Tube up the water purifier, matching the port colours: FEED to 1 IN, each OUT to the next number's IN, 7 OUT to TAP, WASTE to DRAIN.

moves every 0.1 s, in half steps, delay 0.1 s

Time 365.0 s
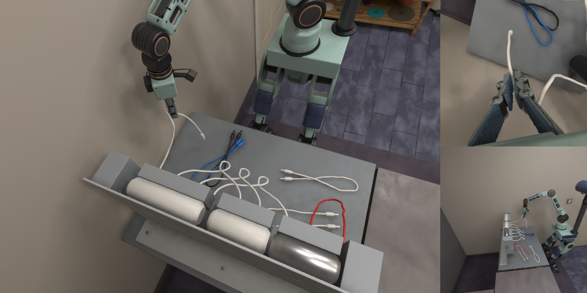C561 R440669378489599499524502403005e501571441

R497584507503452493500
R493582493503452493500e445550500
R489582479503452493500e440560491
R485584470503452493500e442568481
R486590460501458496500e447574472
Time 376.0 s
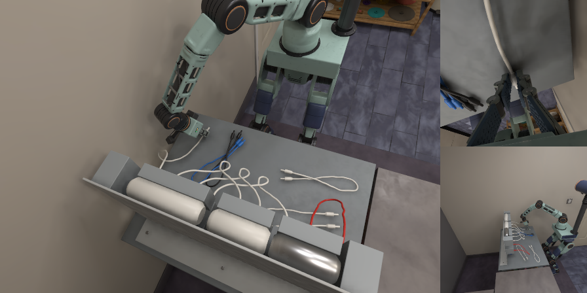C561 R453728393522592532419500558012e491603403

R502414490489476494500
R507422491485464492500
R507434493480454491500
R507442493480450491500
R507446493481448493500e515454546
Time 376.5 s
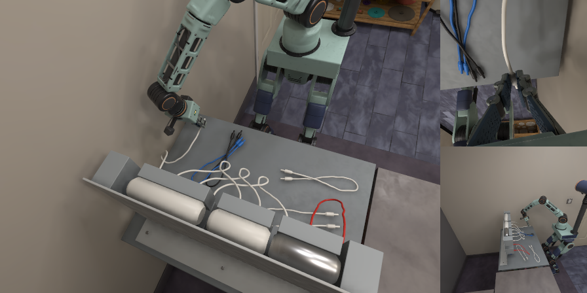C561 R454707391519595525405511529012e497588410

R509450495481448493500
R510450496479448493500
R509452495481448495500
R509454495481446497500
R509456493482446499500
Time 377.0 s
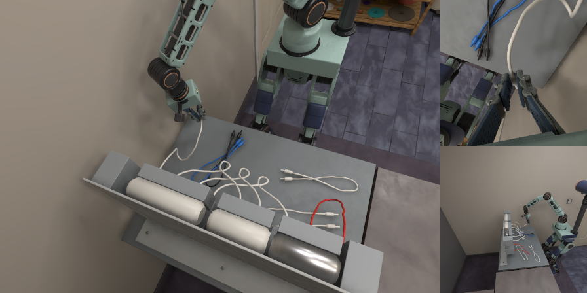C561 R456693389513598515404517477012e503576422

R509456493482446501500
R507456491484446500500
R506458489484446500500
R506458487484446502500
R506458485484446504500
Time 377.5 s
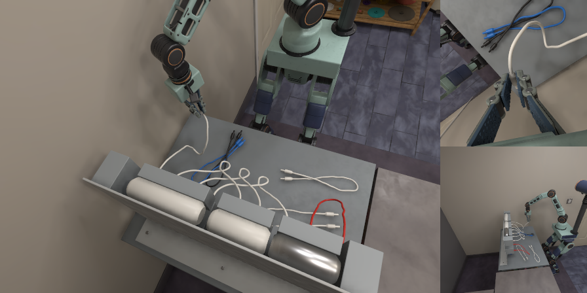C561 R458681386507600504429508430012e510567432

R503460483485446506500
R501462482487446508500
R503462477487444508500e518486526
R502464473487444510500e516488524
R500464474488444512500e517490520
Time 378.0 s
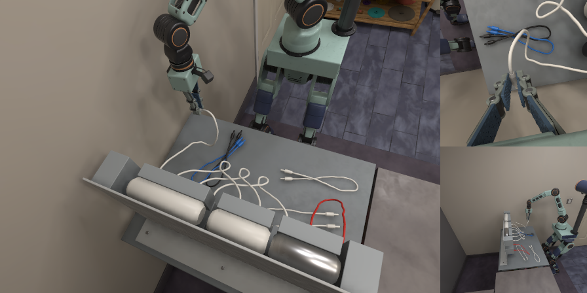C561 R459670381500600493474493404012e517562439

R500464472490446512500
R499466468490446514500
R497468466490446516500
R496468464490446516500
R494470462493446517500
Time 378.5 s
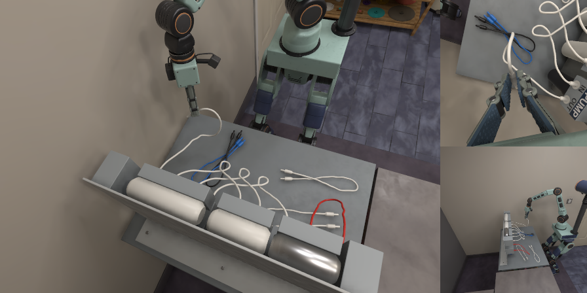C561 R459662374494598483521485404012e521560443

R494472459493446519500
R493472457493448519500
R491472455495448521500
R490474449495448521500
R489474445495448523500
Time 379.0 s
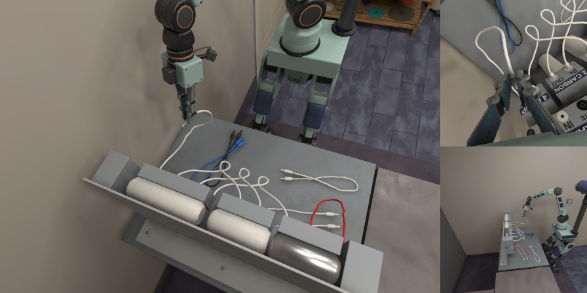C561 R457653361488595472572489431012e522560443

R486474439497452523500e475510496
R484472422499466516500
R477476406497482509500
R475490403499492504500
R473508415
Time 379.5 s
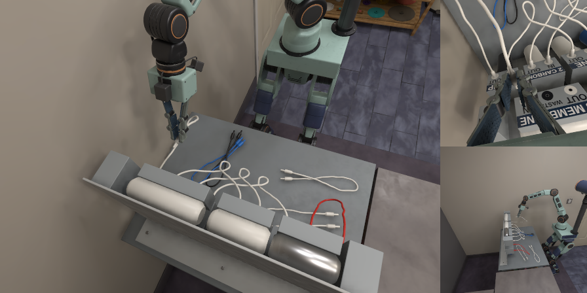C561 R452646340485593466591500458012e512565437

R475518433
R481522456
R491514481
hold
hold
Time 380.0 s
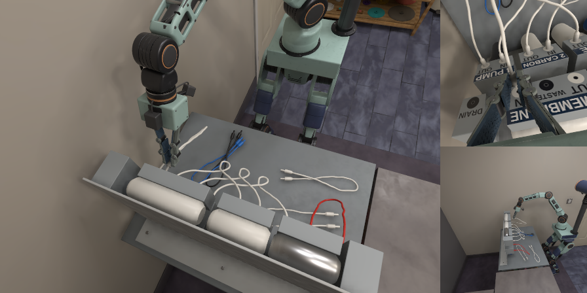C561 R447650327484593466591500458012e504574425

R500498500
hold
hold
R495502493500498500500
R491502483
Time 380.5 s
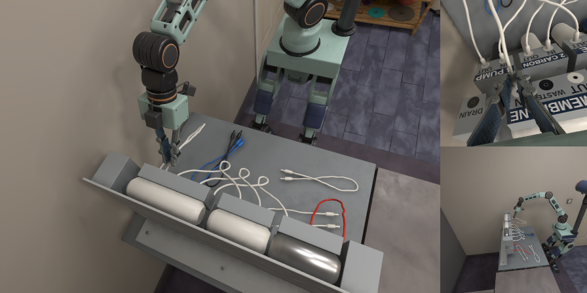C561 R447650327484592465591500458012e504573426

R491504483500498500500
R494500485
R494498487
R494500489
R497500492
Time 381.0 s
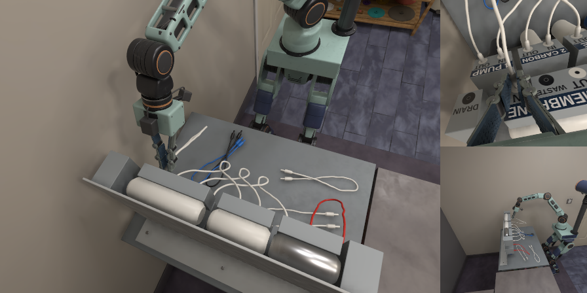C561 R445650323485593465592500460012e501577422

hold
hold
R494500487
R491500479
R488500476
R487502472
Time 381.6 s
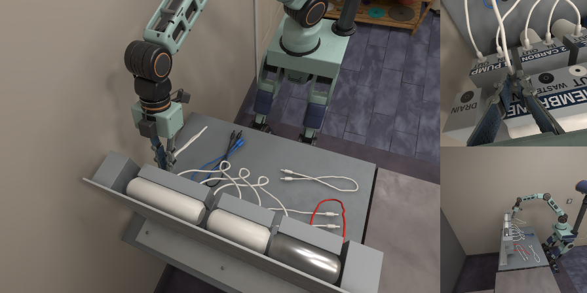C561 R445650321485593466592500460012e501579420

R484502464
R482502462
R482500462
R485500466
R491498481
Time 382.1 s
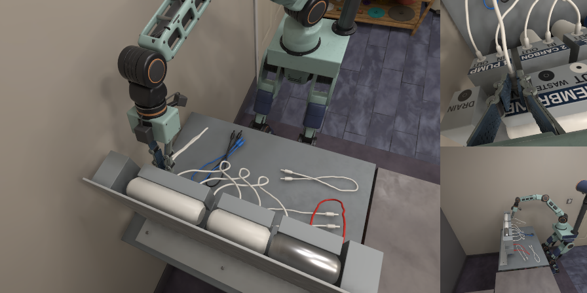C561 R444650320486594469592500460013e499583415

R497498492
R500498500
R503498506
hold
R500498500500500500513
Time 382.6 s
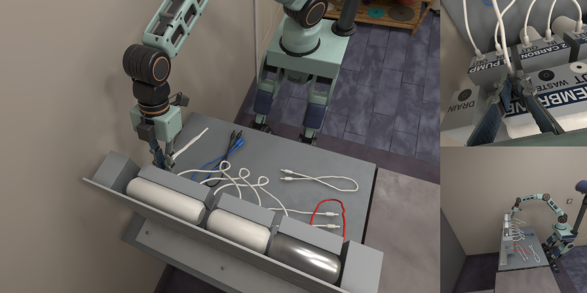C561 R444651320484592465591500459012e500579419

hold
hold
hold
hold
hold
R510478511
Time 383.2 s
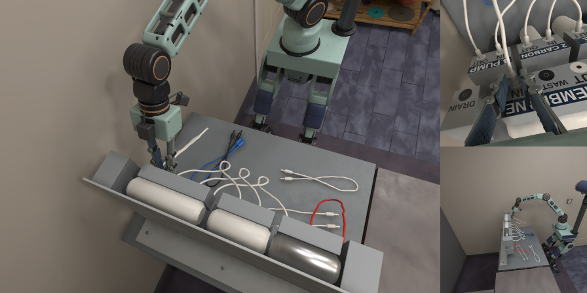C561 R444650320484592465591500459026e500579419

R526462522
R560478533502508498500e538456537
R588512535504518497500
R600538531504526497500
R598550529504530497500
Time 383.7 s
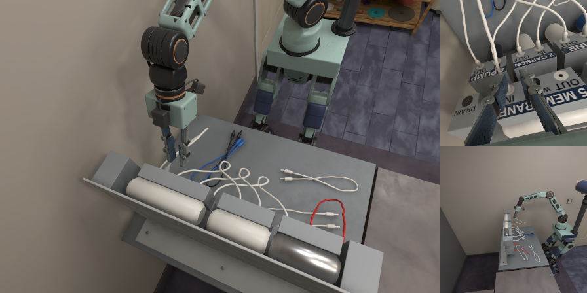C561 R456647326483593467589500453026e509570426

R591556526504532497500
R593560524504536497500
R591558522504536497500
R590560520504538497500
R588560517504538499500
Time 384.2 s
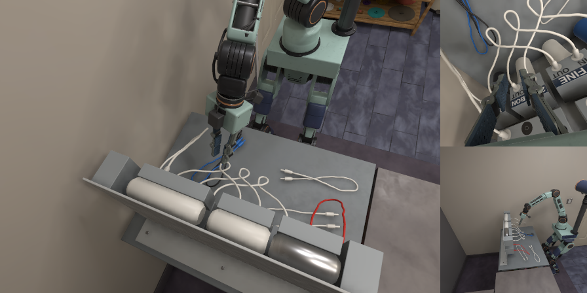C561 R482662333475594476570500428026e526562426

R587560513502538500500
R589562512500540502500
R589562510500540502500
R590564508500538502500e523520450
R588566506499538504500
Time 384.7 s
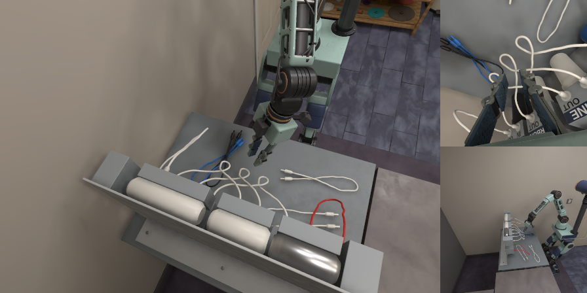C561 R506679337467594487539501408026e536563417

R585568503499536504500
R585572501499534504500
R581580501497532505500
R575584500497528505500
R555584502498520502500
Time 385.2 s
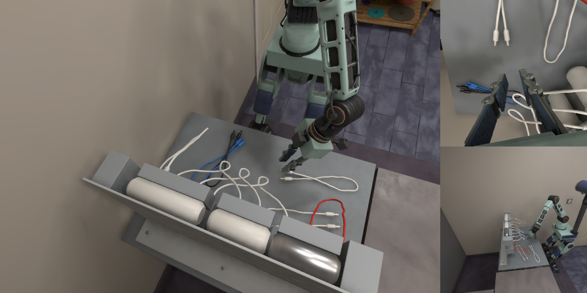C561 R530699338460592498507501400026e546572399

R535586503498514500500
R512568500498506500500e510540460
R498548500e500528474
R494526501e496512488
hold
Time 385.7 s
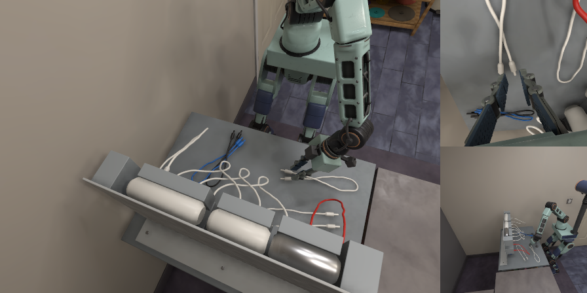C561 R538719338458591502496501400026e552584386

hold
hold
R495526495500502502500
R489550492501504506500
R489552494
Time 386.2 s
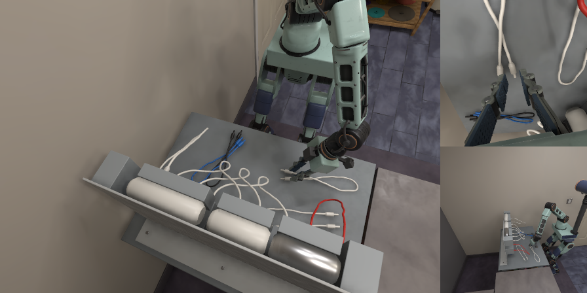C561 R537722338458591502496500400026e552586384

R494532499
R496520501498500500500
R496514499
hold
R498504500500500500490
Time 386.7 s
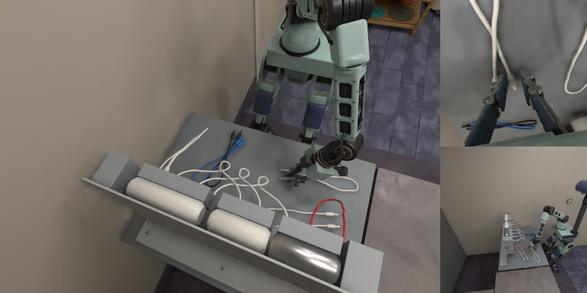C561 R535731337456590503494500400026e554593379

R500504500500500500490
R500504500500500500490
R500502500500500500482
hold
hold
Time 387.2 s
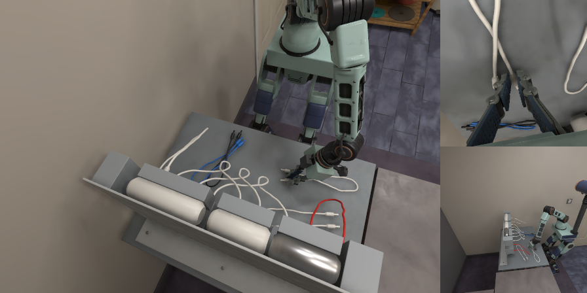C561 R535731337456590503494500400014e554593379

hold
hold
hold
hold
R505476503
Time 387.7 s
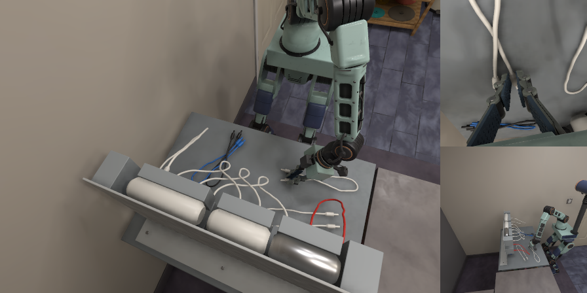C561 R535731337456590503494500400013e554593379

R509444505
R507412507500496498500e483440547
R500396510502490498500e473428563
R486392512505478495500
R474394512505468493500
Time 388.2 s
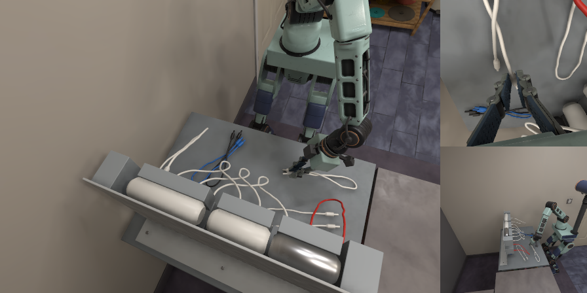C561 R536717338457590501497499400013e551580389

R463402512505462491500
R457410509505458493500
R452414505503456493500
R450420504503456495500
R445420496501456496500
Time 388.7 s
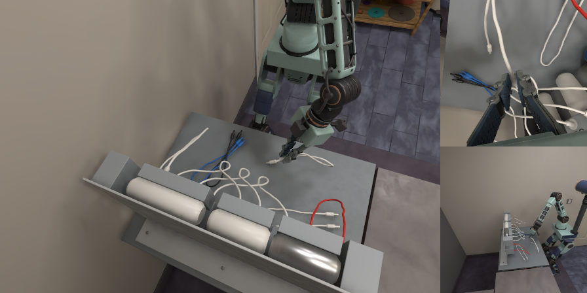C561 R526687341465593489534502406013e543563414

R442424493501456496500
R439428487500454498500
R437428484498454500500
R434430478498454500500
R431432474496456503500
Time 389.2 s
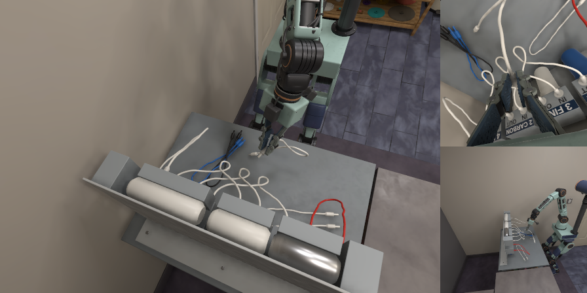C561 R510666339475594476570500428013e540557431

R424432469496458503500
R422434466496462503500
R416442456496474503500
R413452449498488502500e439526469
R424482441498496502500
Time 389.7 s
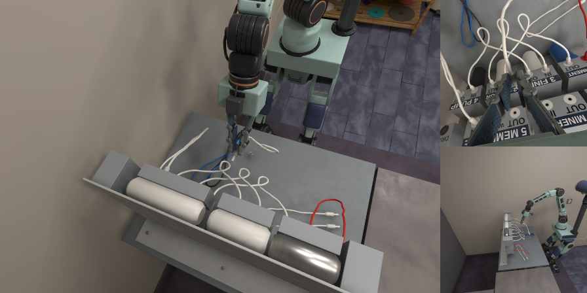C561 R489648330484593466590499457013e532559432

R439508437
R461524445
R480526463
R493516481
hold
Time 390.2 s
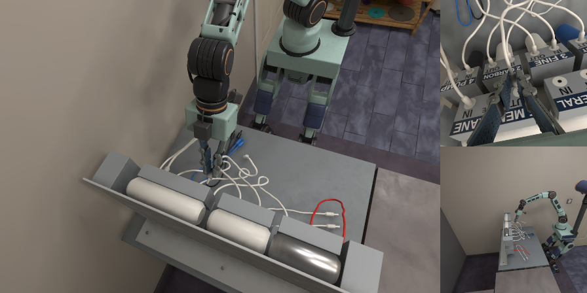C561 R475649316485593466591500458013e518568420

R502500500500500500500
hold
hold
hold
hold
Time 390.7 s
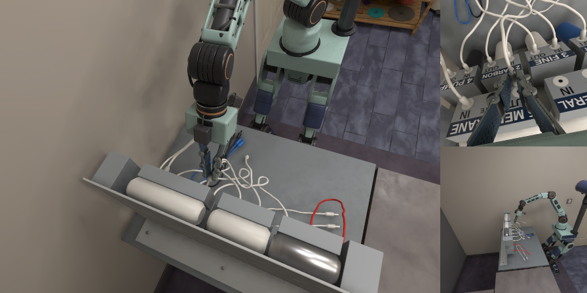C561 R475650315484593466591500458013e518568419

hold
hold
hold
hold
hold
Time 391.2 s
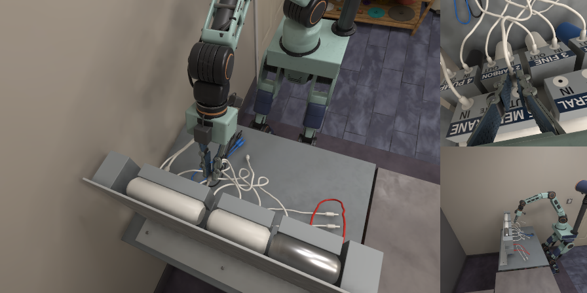C561 R475650315484593466591500458013e518568419

hold
hold
hold
hold
hold
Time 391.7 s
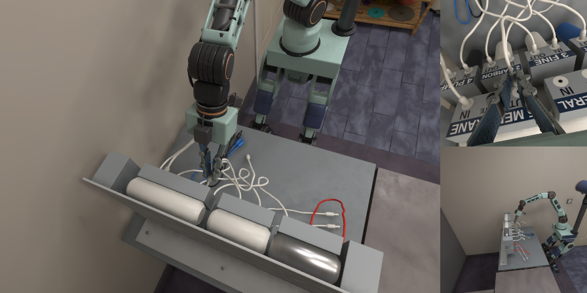C561 R475650315484593466591500458013e518568419

hold
hold
hold
hold
hold
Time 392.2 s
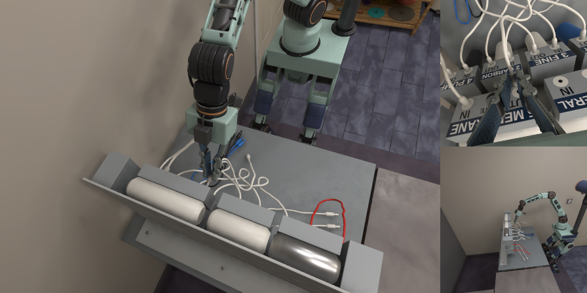C561 R475650315484593466591500458013e518568419

hold
R495502493
R492504485
R491504483
R494500485
